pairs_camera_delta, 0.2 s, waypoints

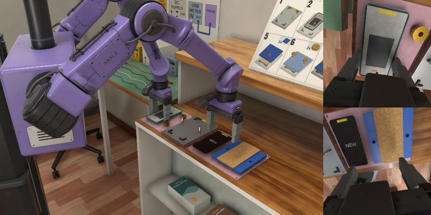R 202 80 1024, 2 89 46, 64 34 -69, 94. L -6 26 1308, 1 89 46, 65 34 -68, 72. Base. Camera 654, -2 -89 -46

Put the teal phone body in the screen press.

R: position x=-1 y=+0 z=+0 | L: position x=+1 y=-16 z=-9 rotation rx=+0.3 ry=+0.8 rz=+0.0 grip=-5 | base forward=+0 left=+0 turn_left=+0.1
